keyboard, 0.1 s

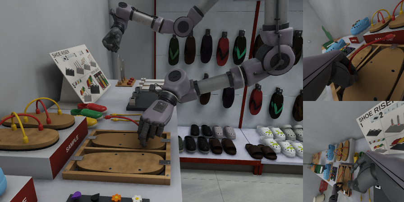R -165 88 996, 41 20 -89, -75 62 -21, 11, tips 15 28 124, 22 65 126, 5 44 74, -11 40 66, -27 38 59. L -24 352 607, -25 96 -9, 47 20 86, 0, tips 15 -41 123, 21 -50 123, 5 -60 126, -12 -43 56, -28 -40 51. Base. Camera 390, 0 34 94, 100 0 0

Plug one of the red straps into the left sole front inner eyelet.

L> a1 r3
